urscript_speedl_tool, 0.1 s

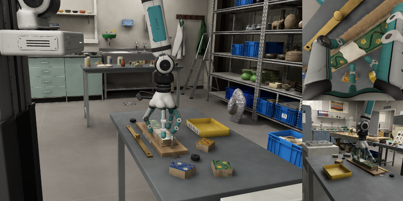R 49 347 998, 0 100 0, 95 0 30, 74, tips 0 -45 146, 111 -36 131, 26 36 146, -26 36 146, -113 -37 129. Base. Camera 397, 0 23 97, 100 -2 0

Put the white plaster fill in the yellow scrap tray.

speedl(in_tool([-0.001, 0.003, 0.009, 0.00, 0.00, 0.00]), a=5)
rq_move(136)
set_thumb([0.000, 0.000, 0.000])
set_index([0.000, 0.000, 0.000])
set_middle([0.000, 0.000, 0.000])
set_ring([0.000, 0.000, 0.000])
set_little([0.000, 0.000, 0.000])
set_base([0.000, 0.000, 0.00])
